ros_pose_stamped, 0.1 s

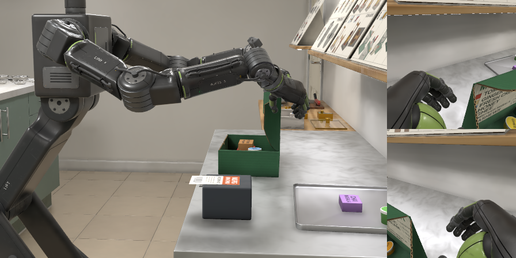R 655 -171 210, -12 67 -74, 97 24 7, 39, tips 15 21 124, 21 74 125, 4 75 125, -12 75 122, -27 77 110. L 646 187 208, -10 -67 -74, -97 22 -6, 40, tips 15 -19 124, 21 -75 125, 4 -74 125, -12 -75 121, -28 -77 109. Base. Camera 571 -1745 415, -10 98 -17, 99 11 0
right_pose: {position: {x: 0.6549, y: -0.1711, z: 0.2098}, orientation: {x: -0.564, y: -0.742, z: -0.247, w: 0.265}}
right_gripper: {position: 0.0387}
right_thumb: {thumb_x: 0.0151, thumb_y: 0.0209, thumb_z: 0.1239}
right_index: {index_x: 0.0208, index_y: 0.0744, index_z: 0.1253}
right_middle: {middle_x: 0.0042, middle_y: 0.0747, middle_z: 0.1254}
right_ring: {ring_x: -0.0124, ring_y: 0.0747, ring_z: 0.1220}
right_little: {little_x: -0.0271, little_y: 0.0765, little_z: 0.1096}
left_pose: {position: {x: 0.6457, y: 0.1875, z: 0.2082}, orientation: {x: 0.571, y: -0.736, z: 0.249, w: 0.264}}
left_gripper: {position: 0.0401}
left_thumb: {thumb_x: 0.0153, thumb_y: -0.0193, thumb_z: 0.1240}
left_index: {index_x: 0.0210, index_y: -0.0746, index_z: 0.1252}
left_middle: {middle_x: 0.0038, middle_y: -0.0742, middle_z: 0.1252}
left_ring: {ring_x: -0.0124, ring_y: -0.0749, ring_z: 0.1214}
left_little: {little_x: -0.0277, little_y: -0.0770, little_z: 0.1092}
base: {forward: 0.0000, left: 0.0000, turn_left: 0.000}

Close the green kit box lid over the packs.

right_pose: {position: {x: 0.6547, y: -0.1710, z: 0.2095}, orientation: {x: -0.563, y: -0.745, z: -0.246, w: 0.261}}
right_gripper: {position: 0.0395}
right_thumb: {thumb_x: 0.0151, thumb_y: 0.0195, thumb_z: 0.1236}
right_index: {index_x: 0.0209, index_y: 0.0738, index_z: 0.1253}
right_middle: {middle_x: 0.0041, middle_y: 0.0741, middle_z: 0.1254}
right_ring: {ring_x: -0.0124, ring_y: 0.0745, ring_z: 0.1220}
right_little: {little_x: -0.0273, little_y: 0.0770, little_z: 0.1096}
left_pose: {position: {x: 0.6454, y: 0.1877, z: 0.2086}, orientation: {x: 0.573, y: -0.735, z: 0.248, w: 0.263}}
left_gripper: {position: 0.0404}
left_thumb: {thumb_x: 0.0155, thumb_y: -0.0190, thumb_z: 0.1240}
left_index: {index_x: 0.0210, index_y: -0.0744, index_z: 0.1252}
left_middle: {middle_x: 0.0039, middle_y: -0.0744, middle_z: 0.1253}
left_ring: {ring_x: -0.0124, ring_y: -0.0747, ring_z: 0.1214}
left_little: {little_x: -0.0276, little_y: -0.0769, little_z: 0.1092}
base: {forward: 0.0000, left: 0.0001, turn_left: 0.000}
